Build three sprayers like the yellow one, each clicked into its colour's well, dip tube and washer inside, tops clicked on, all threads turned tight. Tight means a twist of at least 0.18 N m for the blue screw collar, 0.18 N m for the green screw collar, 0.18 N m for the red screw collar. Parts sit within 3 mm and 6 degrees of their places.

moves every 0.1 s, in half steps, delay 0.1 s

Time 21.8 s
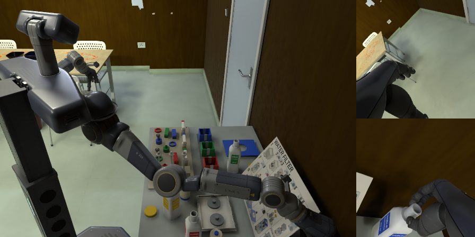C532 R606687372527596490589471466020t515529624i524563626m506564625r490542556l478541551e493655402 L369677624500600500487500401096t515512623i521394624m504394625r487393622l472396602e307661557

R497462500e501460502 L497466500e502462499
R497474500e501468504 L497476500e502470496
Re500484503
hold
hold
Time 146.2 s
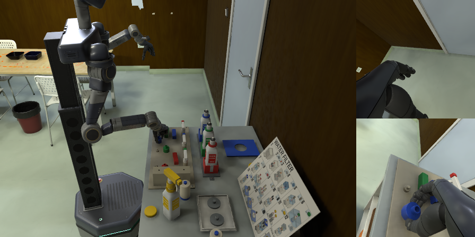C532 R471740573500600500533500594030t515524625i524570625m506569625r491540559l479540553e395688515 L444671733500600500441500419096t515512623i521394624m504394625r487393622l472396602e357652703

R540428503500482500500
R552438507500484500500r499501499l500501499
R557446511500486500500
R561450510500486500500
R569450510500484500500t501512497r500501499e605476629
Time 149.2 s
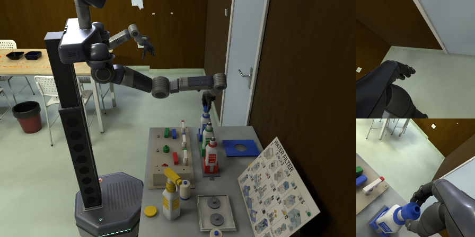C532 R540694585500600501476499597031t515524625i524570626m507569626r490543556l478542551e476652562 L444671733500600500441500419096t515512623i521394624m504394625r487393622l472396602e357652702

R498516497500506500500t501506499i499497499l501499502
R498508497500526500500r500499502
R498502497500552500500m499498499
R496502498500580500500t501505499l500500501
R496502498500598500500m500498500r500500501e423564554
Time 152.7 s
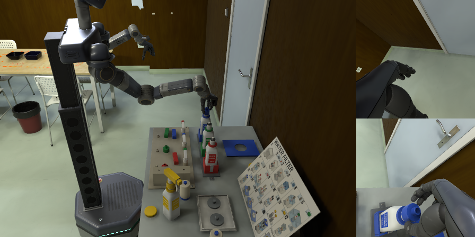C532 R540698585500600499551500586043t515519624i524576626m506576625r490541565l479539559e458668574 L444671733500600500441500419096t515512623i521394624m504394625r487393622l472396602e357652703

R496500495501404502500t500505500i500494499m500495500r500500501
R496498495500426500500
R496498495500454500500i500494500m500495500
R498500497500478500500t500504500i500496500m500495500
Rt500498500i500496500m500495500
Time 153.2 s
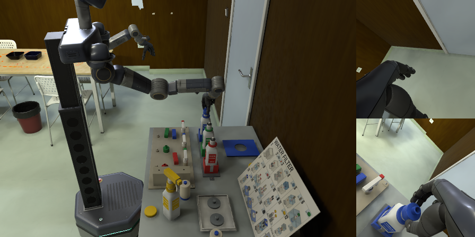C532 R539698584500600500478500598034t515522624i524570625m506571625r490541566l479539560e474654563 L444671733500600500441500419096t515512623i521394624m504394625r487393622l472396602e357652702

Rt499500500i500499500m501500500
Rt499504499i500498499m500499499r500500498l500500499
Rr500500497l500500498
Rt500506499l501500497
Ri499497500m500498500r500500497
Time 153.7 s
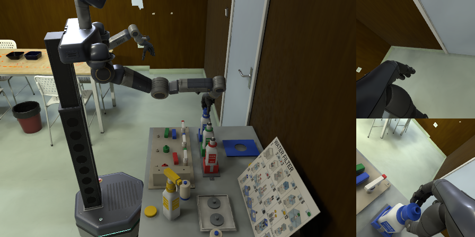C532 R539698585500600499475500597032t515523624i524569625m506570625r491541564l479539559e475653562 L444671733500600500441500419096t515512623i521394624m504394625r487393622l472396602e357652702

Rt500504500l500501498
R497502500502504499500r499501498
R497504500502510499500
R498502497500526500500
R498502497500546500500
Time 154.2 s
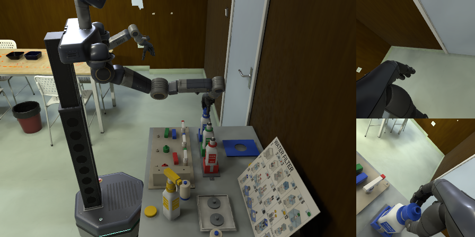C532 R539698585500600500479500598032t515523625i524569625m506570625r490541561l479540556e474655563 L444671733500600500441500419096t515512623i521394624m504394625r487393622l472396602e357652702

R499504498500574500500e446552542
R499504498500600500500
R496502498500614500500
R496502498500618500500e412548549
R498502497500616500500
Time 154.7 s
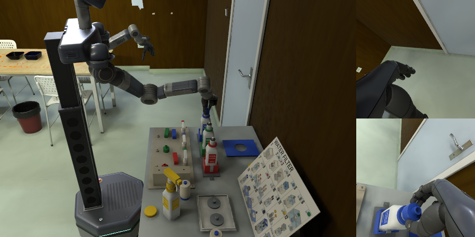C532 R539698585500600500550500586032t514523625i524569625m506570626r490541561l478540556e458669573 L444671733500600500441500419096t515512623i521394624m504394625r487393622l472396602e357652703

R498502497500612500500
R498502497500610500500t503504499i500498500m500497499l500500499e443506537
R498502497500608500500
R496502498500608500500
R497502500499606498500
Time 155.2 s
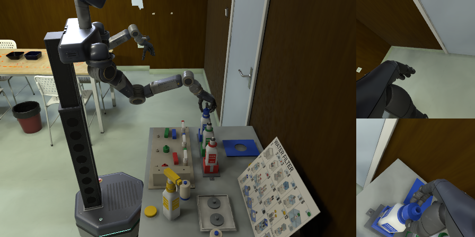C532 R539698585499600501600501500031t515523624i524569626m506570625r490541561l478540555e441673584 L444671733500600500441500419096t515512623i521394624m504394625r487393622l472396602e357652703

R497500500499608498500
R500500500500610500500
R500500497498604501500
R500500497498584501500
R498498497499560498500t500503500i500498500m500499500
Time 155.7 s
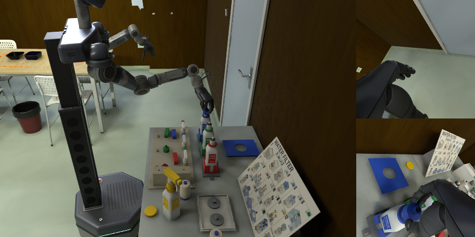C532 R539699585500600501554501416031t516523624i524569626m506570625r490541561l478540555e448661590 L444671733500600500441500419096t515512623i521394624m504394625r487393622l472396602e357652702

R498498497500536500500t500501500i500499500
R498498497500510500500t500499500i500501500m500501500
R498498497500482500500t501498500i500503500m500503500
R497496500502454499500t501497500i500504500m500504500e458534511
R497496500503424500500t500496500i500505500m500504500
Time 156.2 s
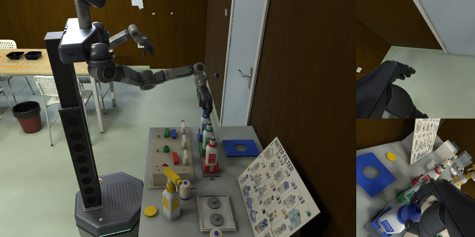C532 R539699585500600500533500406034t516521624i524570626m506571625r490541561l478540555e454655590 L444671733500600500441500419096t515512623i521394624m504394625r487393622l472396602e357652702

R496496498500404500500t500498500i500505500r500500502l500500502
R496498495499396498500
R499498496500396500500t499500500m500501500r500500502l501499503
R499498496500396500500i500500499r500500502l501499503
R499500496500394500500r500500502e507520475
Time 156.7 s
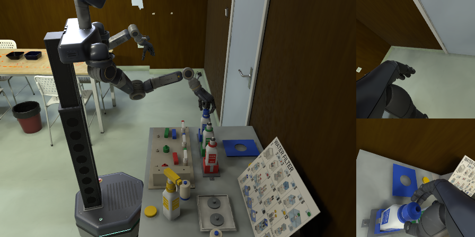C532 R539698585499600501593501463042t516519624i524576626m506575625r490541563l478540557e440670588 L443671733500600500441500419096t515512623i521394624m504394625r487393622l472396602e357652703

R498500497500394500500
R498500497500396500500r500499501
R499500498500394500500r500499501
R499500498501394502500
R499498496501394502500e581460461
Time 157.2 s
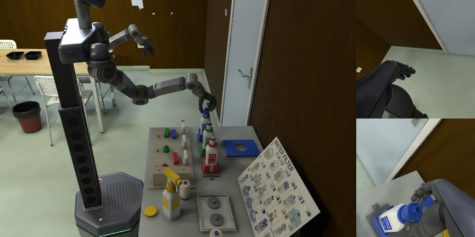C532 R539698585500600499582500557042t515518624i524576625m506576625r490541565l479539559e448672579 L444671733500600500441500419096t515512623i521394624m504394625r487393622l472396602e357652703

R499500496501394502500
R499498498503394500500
R498498497503402500500t500505500i500496500m500495500
R496498495500424500500
R496498495500450500500t500505500i500496500m500495500
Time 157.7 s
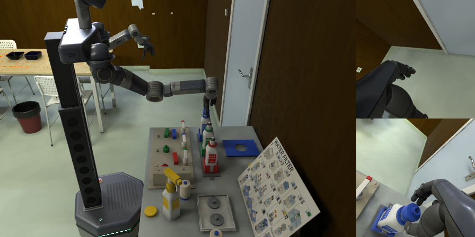C532 R540698585500600500499500600041t515519624i524575625m506575625r490540566l479539559e470659566 L444671733500600500441500419096t515512623i521394624m504394625r487393622l472396602e357652703

R498500497500476500500t500499500i500496500m500495500
R498502497t500499500i500496501m500499500
R498502497i500496501
R498502497500508500500i499495500
R498502497500530500500t500504499i499498499m500497499
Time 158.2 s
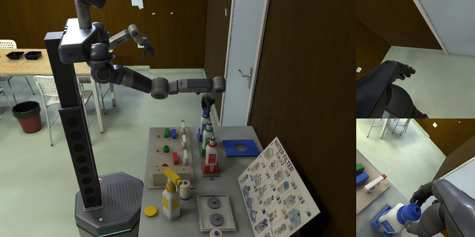C532 R539698585500600500476500597033t515521625i524569626m506570626r490540566l479539559e475654562 L444671733500600500441500419096t515512623i521394624m504394625r487393622l472396602e357652702

R498502497500556500500t500505499i499498499m500496499r500500498l500501498e459542535
R499502498500584500500r500500497
R499500498500604500500l501500497
R498500497500612500500r500500497l501500498e413554553
R498500497500616500500r500501498
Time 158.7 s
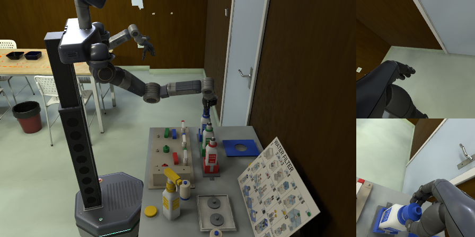C532 R539699585500600500535500594031t515523624i524568625m506569625r490540563l478540557e461666572 L444671733500600500441500419096t515512623i521394624m504394625r487393622l472396602e357652703

R498500497500614500500l500501499
R498500497500612500500e429518539
R498500497500608500500
R496500498498604501500
R497500500498602501500
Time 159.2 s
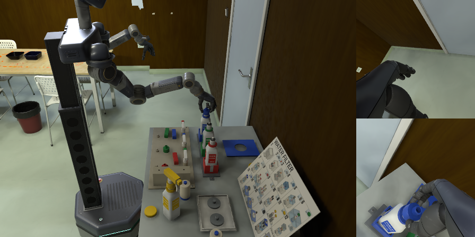C532 R539699585500600501599500515031t514523624i524569626m506570626r490541561l479540555e441673583 L444671733500600500441500419096t515512623i521394624m504394625r487393622l472396602e357652703

R499500498498600501500
R497500500500602500500
R497500500500608500500
R499500498498604501500
R500498497498584501500
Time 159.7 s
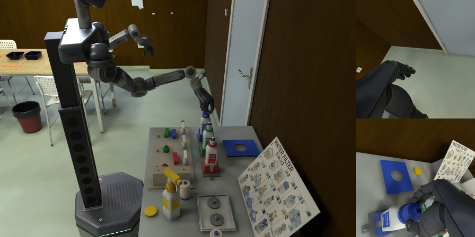C532 R539699585500600501568501427031t515523624i524569626m506570625r490541561l479540555e444664590 L444671733500600500441500419096t515512623i521394624m504394625r487393622l472396602e357652703

R498498497500558500500t501502500i500498500m500498500
R498498497502532499500t500501500i501500500m500499500
R498498497502508499500t500499500i500502500m500502500
R498498497500480500500t500498500i500503500m500503500e483510507
R497496500500450500500t500496500i499504500m500504500
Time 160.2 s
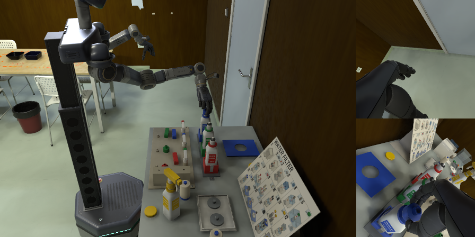C532 R539699585500600500528500404033t514522624i524569626m506570626r490541561l479540555e455654590 L444671733500600500441500419096t515512623i521394624m504394625r487393622l472396602e357652702

R497496500500422500500i500505500m500505500
R498496497500404500500t500498500i500504500
R496498495500396500500m500502500r500500502l500500502
R499498496500396500500r500499503
R499498496500398500500r500499503e488528479
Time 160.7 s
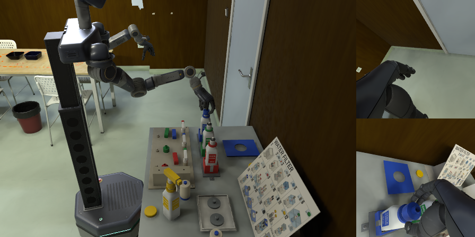C532 R539699585499600500585501447042t514519624i524575626m506576626r490541562l478540556e441667590 L443671733500600500441500419096t515512623i521394624m504394625r487393622l472396602e357652703

R499498496500398500500m500499500r500500502l500500502
R499500498500396500500r500500502
R498500497500396500500
R498500497502394499500l501499501
R499500498503394500500e573472464
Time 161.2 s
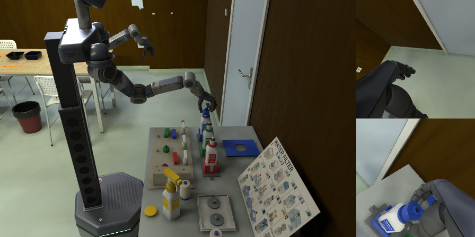C532 R539698584500600499592501540042t514518624i524576626m506575626r490540566l478540559e445672582 L444671733500600500441500419096t515512623i521394624m504394625r487393622l472396602e357652703

R499500498501394502500
R499498498501394502500
R498500497501394502500
R498498497500402500500t501505500i500494500m500494500
R496498495500424500500
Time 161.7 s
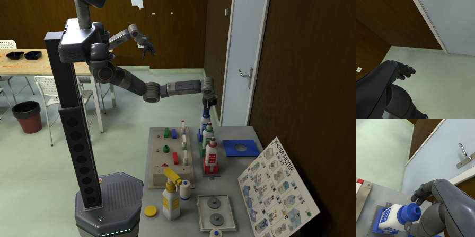C532 R539699585500600500516500599042t514518624i524576626m506575626r490540566l479539559e466662570 L444671733500600500441500419096t515512623i521394624m504394625r487393622l472396602e357652702

R496498495500450500500i500494499m500494499
R498500497500476500500t500504500i500494499m500494499
Rt500501500i499498500m500498500
R498500497t500504499i499498500m500498499r500500498l500500499
Rr500500497l500500497
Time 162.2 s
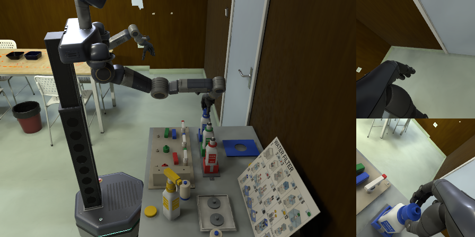C532 R539698585500600500475500597032t515522625i524569625m506569626r490540566l479539559e475653563 L444671733500600500441500419096t515512623i521394624m504394625r487393622l472396602e357652702

hold
Rr500500497l500500498
Rt499503500r500501498l500501498
Rr500501498
R498500497502502499500
R499502496503506500500
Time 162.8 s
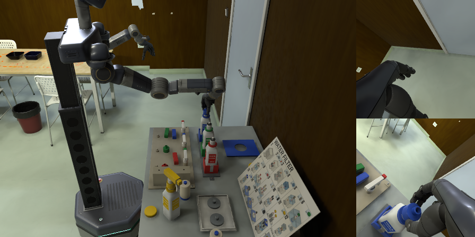C532 R539699585500600500476500597032t515523624i524569626m506569625r490541561l478540555e474654563 L444671733500600500441500419096t515512623i521394624m504394625r487393622l472396602e357652702

R498502497501524502500
R498502497500544500500e468532531
R499502498499572498500
R499504498500598500500
R498502497500612500500e414558555
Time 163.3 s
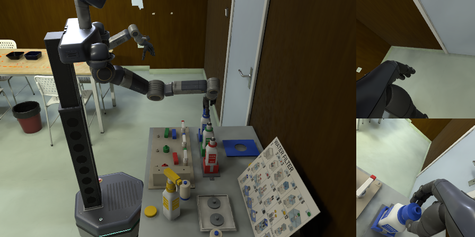C532 R539699585500600500509500600032t514523624i524570626m506569625r490541561l478540555e467661569 L444671733500600500441500419096t515512623i521394624m504394625r487393622l472396602e357652702

R498502497500616500500
R498502497500616500500t502503499m500498500
R498502497500614500500e424522542
R496502498500610500500
R496500498500604500500
